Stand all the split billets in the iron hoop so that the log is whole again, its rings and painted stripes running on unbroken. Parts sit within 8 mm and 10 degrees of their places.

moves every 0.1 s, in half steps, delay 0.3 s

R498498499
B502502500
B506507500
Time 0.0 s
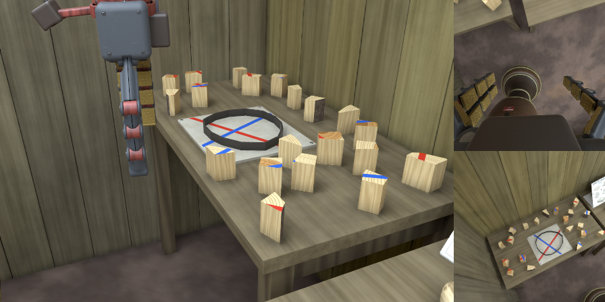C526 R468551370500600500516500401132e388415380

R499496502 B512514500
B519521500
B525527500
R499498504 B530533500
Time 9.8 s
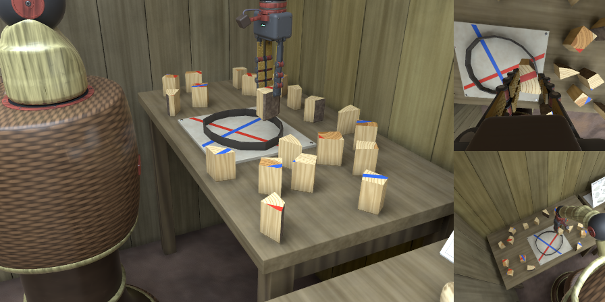C526 R524575506500600500550500414038e456427482

R501496496
hold
hold
hold
R497522498
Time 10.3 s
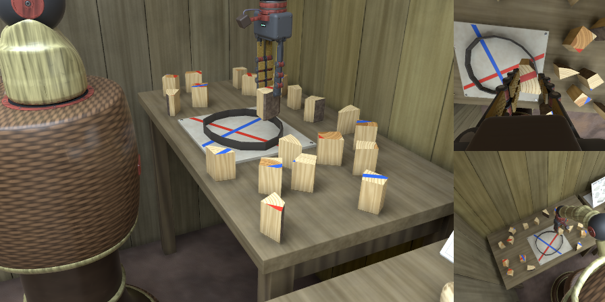C526 R524575505500600500550500414038e456427482

R497548498
R496560499
R496554502
R496544499
R498534496
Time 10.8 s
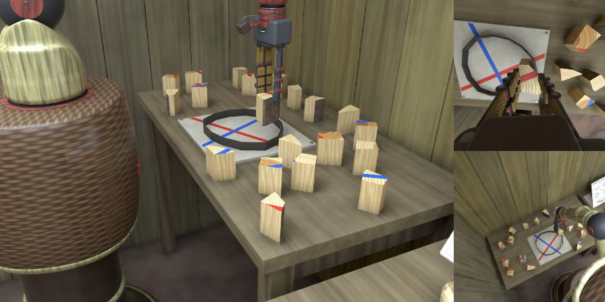C526 R524580505500600500550500414038e459430483

R501524496
R501518496
R501512496
R499506497
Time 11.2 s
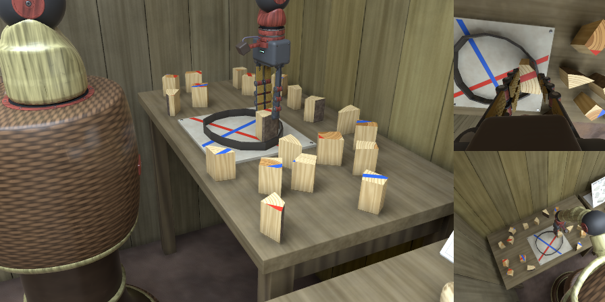C526 R524591506500600500550500414038e465436486

R499500497500500500500
hold
hold
R498498496500500500510
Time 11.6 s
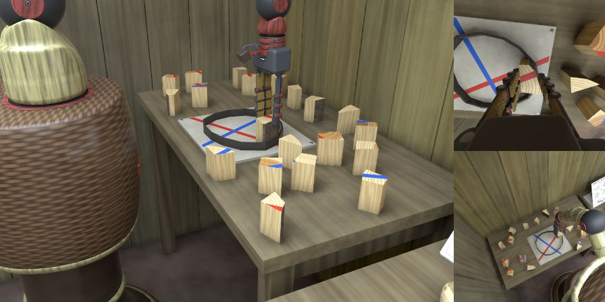C526 R524594505500600500550500414038e467438486

R498498499500500500505
hold
hold
hold
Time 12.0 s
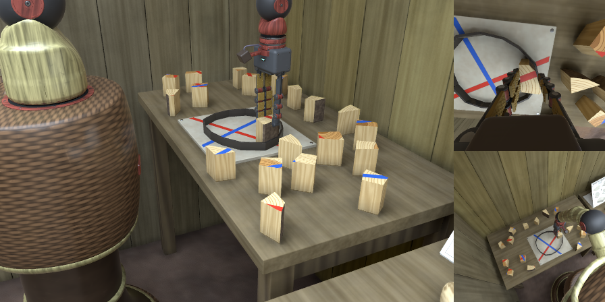C526 R524595505500600500551500414038e468438486

R498496496
R498484496
R498464496
R497450483500502500500
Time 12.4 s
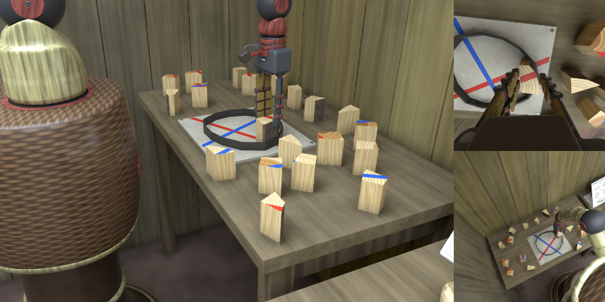C526 R524595505500600500551500414043e468438486

R497446457500508500500
R494460429500520500505
R493480406500538500500
R491496398500552500500
